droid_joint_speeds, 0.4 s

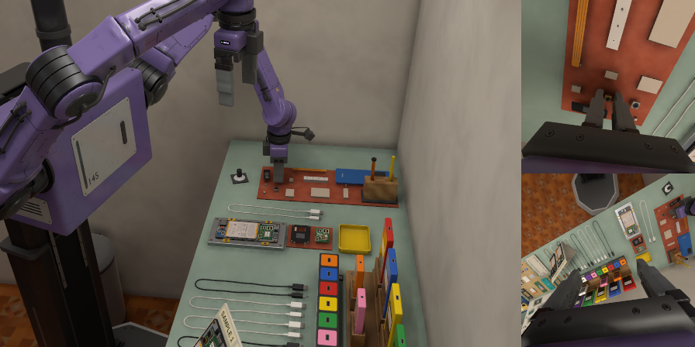R joints 143 -2 76 58 93 134 -169, 420 60 493, 0 0 -100, 0 100 0, 94. L joints 155 50 -22 118 -57 -37 -133, 358 451 26, 0 0 -100, 36 -93 0, 18. Torso joints 748. Base. Camera 837 -819 955, -32 76 -56, 92 39 0

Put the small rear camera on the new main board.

[0.00, 0.00, 0.00, 0.00, 0.00, 0.00, 0.00, 0.00, 0.00, 0.00, 0.00, 0.00, 0.00, 0.00, 0.00, 0.89, 0.000, 0.000, 0.000, 0.000]
